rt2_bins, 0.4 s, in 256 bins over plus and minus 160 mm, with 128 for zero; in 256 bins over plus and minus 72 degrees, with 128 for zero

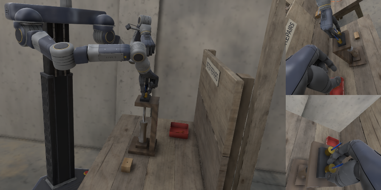R 510 160 309, 0 0 -100, -28 96 0, 15, tips 15 31 125, 24 62 126, 6 61 126, -10 40 66, -21 39 60. L 313 327 432, 0 0 -100, -86 51 0, 6, tips 15 -32 124, 15 -61 125, 6 -44 74, -9 -40 66, -22 -39 59. Base. Camera 1285 -613 642, -68 67 -30, 68 73 6

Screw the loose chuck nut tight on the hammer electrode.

0 128 128 128 128 128 73 254 129 136 125 127 125 127 128 125 126 128 128 125 129 128 125 128 128 128 128 128 128 240 128 128 128 128 128 128 128 128 128 128 128 128 128 128 128 128 128 128
